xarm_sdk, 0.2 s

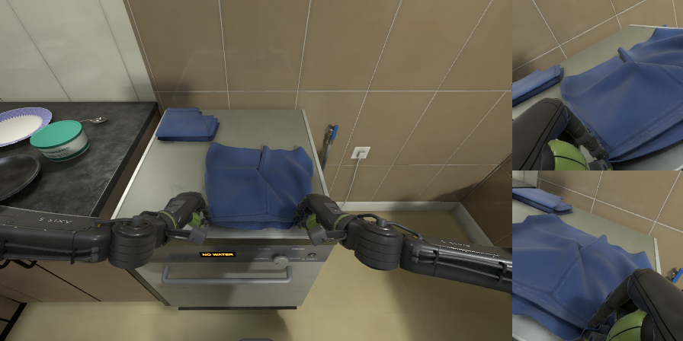R 416 -106 23, 20 39 -90, 97 7 24, 0, tips 14 38 123, 17 52 124, 7 45 63, -10 43 56, -22 42 51. L 418 126 25, 21 -27 -94, -97 8 -24, 0, tips 14 -38 125, 17 -50 125, 6 -45 63, -10 -43 56, -22 -42 51. Base. Head 0 46. Camera 103 0 529, 69 0 -72, 0 -100 0
right.set_servo_cartesian([415.5, -106.2, 22.6, 164.9, -21.5, 99.8])
right.set_gripper_position(0)
right.move_thumb(14.3, 38.1, 123.4)
right.move_index(16.9, 52.0, 124.1)
right.move_middle(6.6, 44.9, 62.9)
right.move_ring(-9.7, 42.7, 56.0)
right.move_little(-21.7, 41.6, 51.1)
left.set_servo_cartesian([418.2, 126.1, 24.8, -165.6, -14.0, -98.1])
left.set_gripper_position(0)
left.move_thumb(14.3, -37.8, 125.0)
left.move_index(17.1, -50.3, 125.3)
left.move_middle(6.3, -44.9, 62.9)
left.move_ring(-10.0, -43.2, 55.8)
left.move_little(-21.9, -41.8, 50.6)
base.move(0.0, 0.0, 0.0)
head.move(0.0, 45.9)

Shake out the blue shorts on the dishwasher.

right.set_servo_cartesian([414.8, -107.1, 21.9, 165.2, -21.2, 99.7])
right.move_thumb(19.9, 71.9, 105.9)
right.move_index(23.4, 22.1, 105.5)
right.move_middle(6.6, 44.9, 62.8)
right.move_ring(-9.9, 42.4, 55.8)
right.move_little(-21.4, 41.5, 51.6)
left.set_servo_cartesian([417.5, 127.3, 23.9, -166.0, -13.9, -97.9])
left.move_thumb(20.6, -78.8, 102.0)
left.move_index(24.7, -13.5, 101.3)
left.move_middle(6.3, -44.6, 63.1)
left.move_ring(-10.2, -42.8, 55.8)
left.move_little(-21.3, -41.0, 51.3)
base.move(-0.2, 0.0, 0.0)
